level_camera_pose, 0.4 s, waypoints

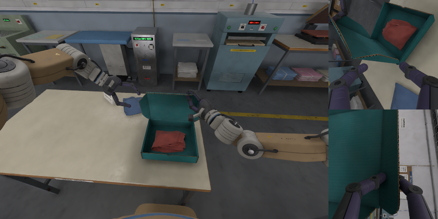R 113 367 452, -45 7 89, 1 -100 8, 0, tips 0 -3 143, 0 11 145. L -156 401 469, 70 71 1, -62 62 -47, 62, tips 0 40 146, 0 -39 147. Base. Camera 676, 0 71 70, 100 0 0
R528592363455507589501400508000t500500500i500500500 L461600367570571501438562453062t500500500i500500500 B500500500

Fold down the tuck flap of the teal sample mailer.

R529593366455508589500400508000t500518489i500457468 L461600368570571501437562453062 B500499500
